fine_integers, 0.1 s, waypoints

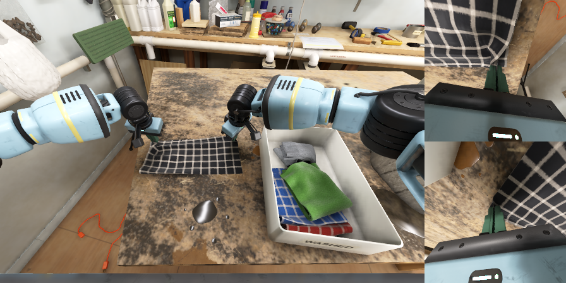R 630 -85 30, 27 0 -96, -71 68 -20, 2. L 617 225 32, 27 0 -96, 13 99 4, 2. Base. Head 0 47. Camera 184 0 482, 68 0 -73, 0 -100 0
62998,-8522,3025,-11607,26370,-1574,172,61693,22464,3219,2000,28576,348,177,0,0,0,-5,8208

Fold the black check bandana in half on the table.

63157,-8498,2566,-11635,26628,-2120,0,62105,22569,2598,1458,28600,248,0,25,-39,0,-5,8233
